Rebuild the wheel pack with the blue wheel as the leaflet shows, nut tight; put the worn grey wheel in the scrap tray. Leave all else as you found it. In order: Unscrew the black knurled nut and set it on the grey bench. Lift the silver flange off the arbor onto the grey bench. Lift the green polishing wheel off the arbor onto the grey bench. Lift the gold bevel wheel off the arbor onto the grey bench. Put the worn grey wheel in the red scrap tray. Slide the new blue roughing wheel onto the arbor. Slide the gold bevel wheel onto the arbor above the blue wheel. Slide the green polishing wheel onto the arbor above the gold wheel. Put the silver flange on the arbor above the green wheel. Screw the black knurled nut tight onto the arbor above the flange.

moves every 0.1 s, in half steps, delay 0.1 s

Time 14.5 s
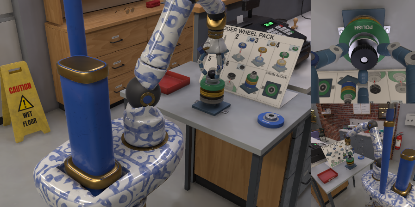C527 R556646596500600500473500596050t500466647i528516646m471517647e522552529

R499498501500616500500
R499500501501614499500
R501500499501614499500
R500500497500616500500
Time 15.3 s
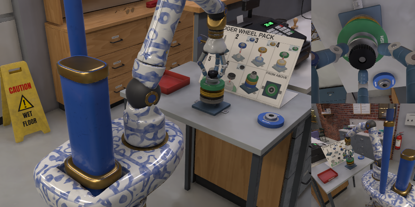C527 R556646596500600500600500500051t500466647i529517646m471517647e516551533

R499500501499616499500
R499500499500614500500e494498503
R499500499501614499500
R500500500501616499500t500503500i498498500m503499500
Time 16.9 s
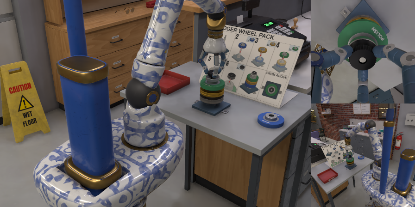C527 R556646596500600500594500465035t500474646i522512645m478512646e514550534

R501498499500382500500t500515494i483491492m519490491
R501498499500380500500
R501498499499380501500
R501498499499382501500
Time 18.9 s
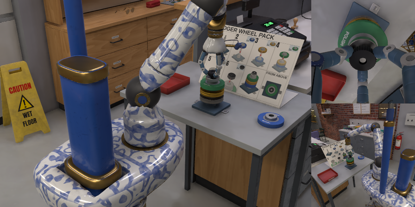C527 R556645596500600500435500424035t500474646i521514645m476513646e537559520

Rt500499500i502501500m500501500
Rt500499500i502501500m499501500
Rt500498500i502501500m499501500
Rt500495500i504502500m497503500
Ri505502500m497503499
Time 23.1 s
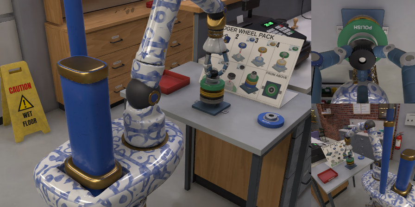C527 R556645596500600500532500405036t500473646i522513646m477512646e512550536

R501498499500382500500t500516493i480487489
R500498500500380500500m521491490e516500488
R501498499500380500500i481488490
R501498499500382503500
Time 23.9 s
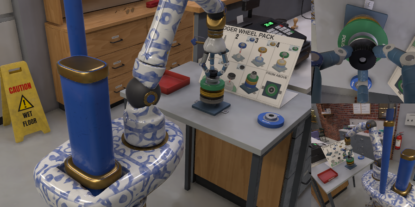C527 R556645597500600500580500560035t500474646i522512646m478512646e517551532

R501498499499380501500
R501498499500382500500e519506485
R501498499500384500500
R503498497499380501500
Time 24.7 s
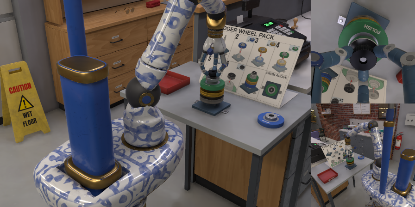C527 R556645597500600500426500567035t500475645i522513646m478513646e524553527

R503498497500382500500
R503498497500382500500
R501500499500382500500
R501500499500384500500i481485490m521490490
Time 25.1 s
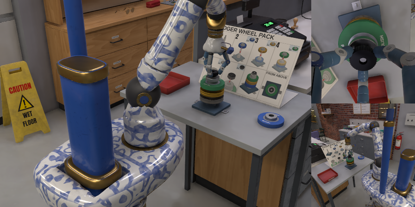C527 R556645596500600500401500484035t500475645i521513646m477513646e531555524

R501498499500390500500t500511496i485489493m517492493e539524481
R501498499500430500500t500504499i495496498m506497498
Rt500499500i500501500m499500500
R501500499i501501500m499501500
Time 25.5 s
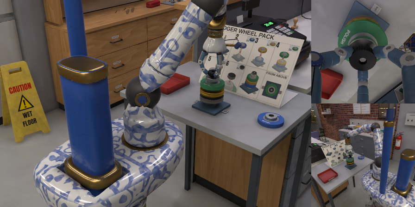C527 R556645596500600500438500422035t500474646i521513646m477513646e538560520

Rt500499500i502501500
Rt500498500i503501500m499501500
R500500500t500496500i504502500m498502500
hold
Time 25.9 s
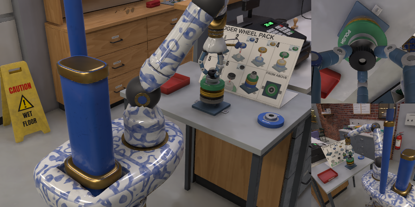C527 R556645596500600500439500421040t500472646i523515646m474514646e538560520

Rt500499500i502501500
Rt500499500i502501500m499501500
Rt500499500i502500500m499501500
Rt500498500i503500500m499501500
Rm499501500
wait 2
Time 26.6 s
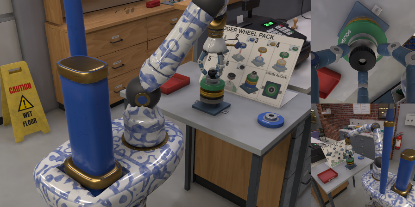C527 R556645596500600500438500421050t500467646i529517646m471516646e538560520

R500500500500548500500
R500500500499598499500
R499498501499616499500
R500498500500618500500
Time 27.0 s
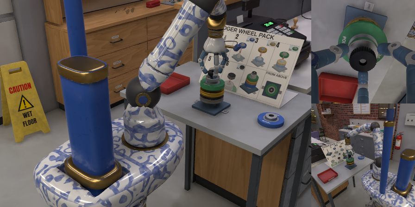C527 R556645596500600500410500457050t500467646i529517646m471516646e534557522

R501498499500620500500
R500500500501618499500
R499500501499618499500
R500498500500618500500
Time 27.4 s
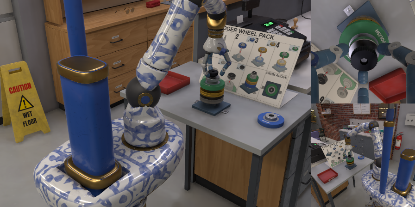C527 R556645596500600500409500542050t500467646i529517646m471516646e527554526

R500498500500618500500
R499500499500620500500
R500500500499620499500
R500500500499618499500e488496508
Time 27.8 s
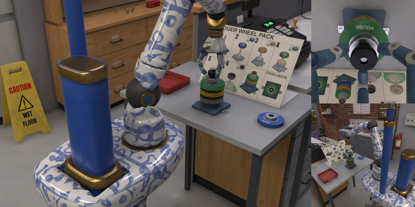C527 R556645596500600500476500597050t500467646i529517646m471516646e521552529

R500498500501618499500
R501498499501618499500
R500500500500618500500
R500500500500618500500
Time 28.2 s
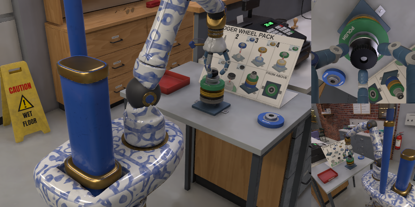C527 R556645596500600500560500580050t500467646i529517646m471516646e518551531

R500500500500618500500
R500500500500620500500
R500498500500616500500
R500498500500616497500
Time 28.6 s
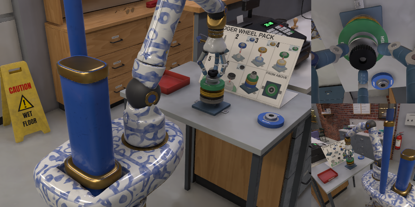C527 R556645596499600500600501504050t500467646i529517646m471516646e516551533

R500500500500618497500
R500500500500618500500
R500500500500618500500
R499500499500620500500t500501500i498499500m502499500e494500503
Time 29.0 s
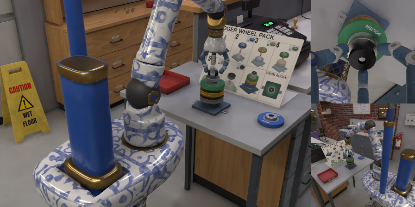C527 R556645596500600500567500425050t500467646i529517646m471516646e513550535

R499500499500618500500t500504500i496498500m504498500
R501498499500610500500
R500498500499568499500i497498500m504498500
R499500501499518499500t500503500i497498500m504498500
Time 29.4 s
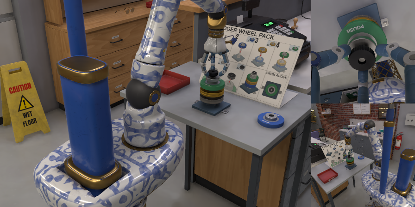C527 R556645596500600500491500400043t500471646i526515646m475515646e511550536

R500500500500456500500t500503500i497498500
R501500499500406500500t500503501i497498501m500499500
R501500499500384500500t500507498i491495497m511494496
R500500500500380500500t500516493i480489489m523488488
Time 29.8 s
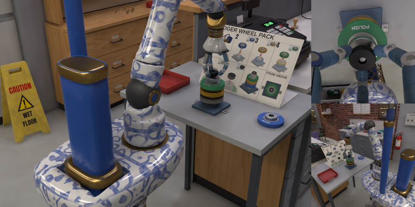C527 R556645596500600500521500402039t500472647i523513646m475513647e512550536

R500500500500382500500t500520491i476486486m527486485
R501500499500382500500t500516493i480489489m523488488
R501498499500382503500i482490490m522489489e516502488
R501498499499380501500t500514494i482490491m521490490
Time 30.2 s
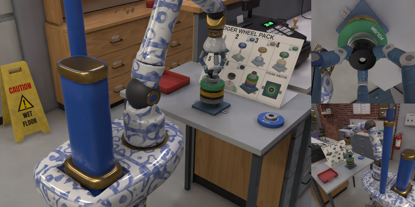C527 R556645597500600500594500465035t500474646i522512646m478512646e513550535

R501498499500380500500i482490491m520490490
R500498497500382500500
R500498497499382501500i482491491
R501498499499382501500
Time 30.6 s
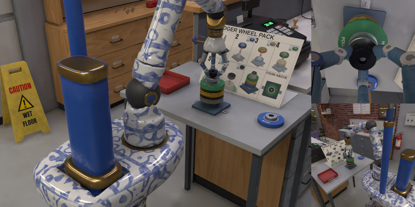C527 R556645597500600500591500541035t500474646i522512646m478513646e516551533

R501498499500382500500t500515494i480490490m519488490
R501498499500380500500e519502485
R501498499499380501500
R503500497499382501500
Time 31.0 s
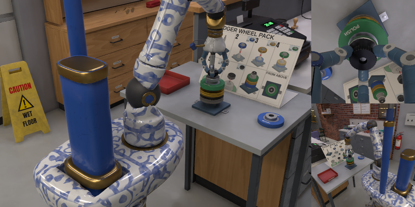C527 R556645597500600500515500599035t500474646i523512646m478513646e519551530

R501500499500382500500
R503498497500382500500
R503498497499380501500
R501500499499382501500e528510483
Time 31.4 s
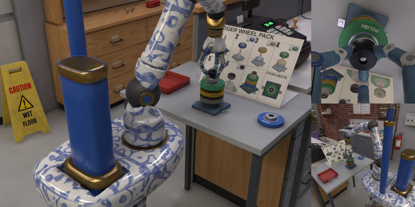C527 R556645596500600500433500574035t500475646i522513646m478514646e523552528

R501500499500382500500
R503500497500382500500
R501500499500382500500
R501500499499382501500
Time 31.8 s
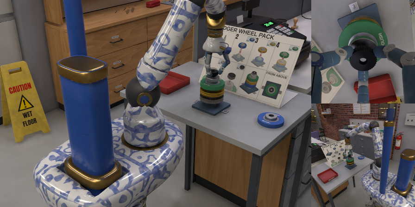C527 R556645596500600500400500495035t500475646i522513646m478513646e528554525

R501500499499382501500
R501500499500388500500t500510496i486492494m516491493e541524479
R501500499500430500500t500504499i495497498m506497498
Rt500499500i501500500m500501500
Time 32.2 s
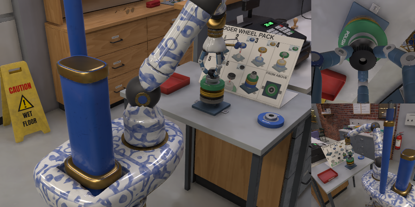C527 R556645596500600500435500424035t500474646i522513646m477513646e536558521

Rt500499500i501501500m500501500
Rt500498500i502501500m499501500
R501500499500500500500t500498500i502501500m499501500
Rt500496500i504502500m498502500
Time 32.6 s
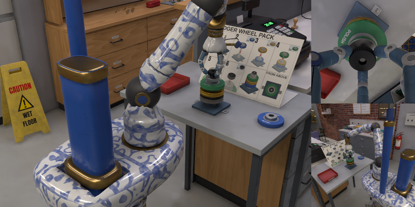C527 R556645596500600500439500421040t500472646i523514646m474514646e537559520

R500500500t500497500i503501500m498502500
hold
Ri501500500
Rt500499500i502501500m499501500
Ri502501501
Rt500498500
hold
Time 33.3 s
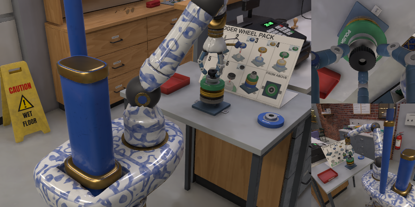C527 R556645596500600500439500421050t500467646i528517647m471517647e537559520

Ri501500500
R500500500500508500500
R500500500500548500500
R500500500500592500500
R499498501501614499500
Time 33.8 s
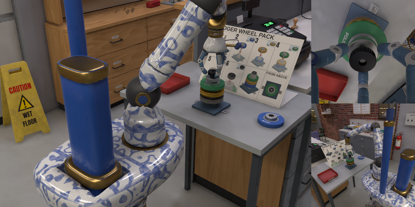C527 R556645596500600500422500438050t500466646i529517647m471517647e536558521

R500498500501618499500
R500498500500618500500
R500498500500618500500
R500500500500618500500
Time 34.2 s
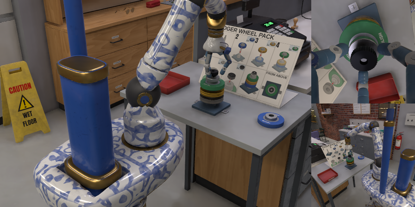C527 R556645596500600500402500521051t500466646i529517647m471517647e528554525

R499500499500618500500
R500498500500616500500
R500498500500616500500
R500500500500616500500
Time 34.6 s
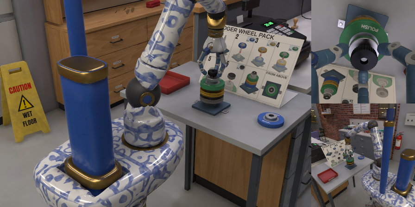C527 R556645596500600500454500589051t500466646i529517647m471517647e522552528

R500500500500616500500
R500500500499618499500e488498508
R500498500499618499500
R500500500500618500500
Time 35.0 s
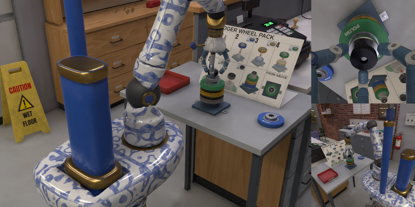C527 R556645596500600500539500592051t500466646i529517647m471517647e519551531

R500500500501616499500t500502500i498499500m502498500
R500500500501616499500t500504500i496498500m504497500
R500498500500610500500
R500498500500568500500t500504500i496498500m504498500
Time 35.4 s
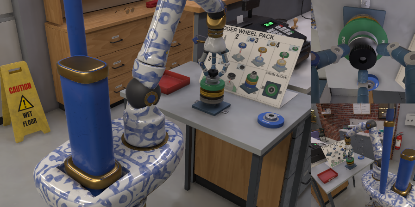C527 R556645596500600500596500529045t500469646i527515647m474515647e516551533

R501500499500516500500t500504500i496498500m504498500
R499500499500454500500t500504500i496498500
R500500500500408500500t500503499i495497498m505497498
R500498500500386500500t500512495i484490492m516491492
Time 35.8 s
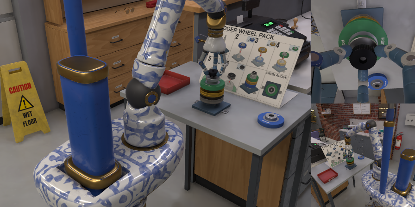C527 R556645596500600500597500524038t500472646i524514647m477513647e515550533

R501498499500382500500t500519491i476484485m525486485e518504487
R501498499500382500500t500518492i478486487m523488487
R501496499499382501500t500516493i479486488m522489488
R500496497499382501500t500517493i478486488
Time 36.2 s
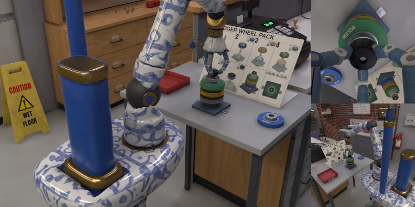C527 R556645597500600500534500594034t500474645i522513646m479512645e518551531

R500496497500384500500m522488488
R500494497500382500500
R500494497500382500500
R500496497500382500500e525506483
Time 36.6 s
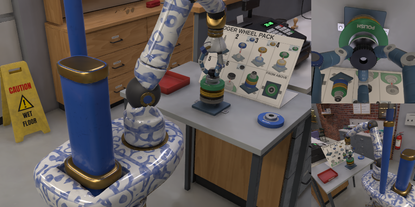C527 R556645597500600500449500586034t500475645i522514646m479512646e521552529

R500494497499384501500t500515494i479485489m521488489
R503494497499382501500
R500494497500382500500t500514494i480485489m521489489
R502494496500382500500i480486489m520489490
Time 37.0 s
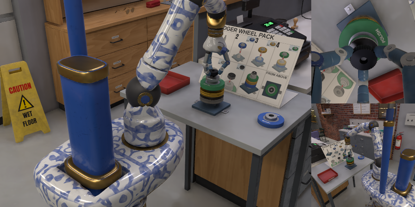C527 R556644597500600500401500517035t500475645i522514646m479513646e527554526

R503494497500382500500t500513494i482486489m520490490
R503494497500382500500i483487490m519490490
R503498497500392500500t500513495m518490491e538522479
R503498497500430500500m519490491
